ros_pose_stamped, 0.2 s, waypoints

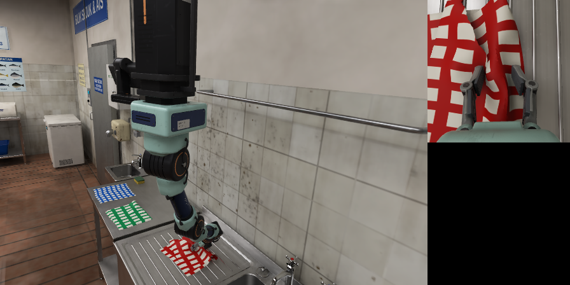R 204 -444 19, 59 -18 -79, -29 -96 1, 50. Base. Camera -565 571 985, 54 -80 -27, -82 -57 4
pose: {position: {x: 0.2040, y: -0.4442, z: 0.0186}, orientation: {x: 0.935, y: -0.138, z: 0.321, w: 0.051}}
gripper: {position: 0.0497}
base: {forward: 0.0000, left: 0.0000, turn_left: 0.000}

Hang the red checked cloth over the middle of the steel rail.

pose: {position: {x: 0.2045, y: -0.4414, z: 0.0146}, orientation: {x: 0.936, y: -0.138, z: 0.321, w: 0.051}}
gripper: {position: 0.0714}
base: {forward: 0.0004, left: -0.0002, turn_left: 0.000}
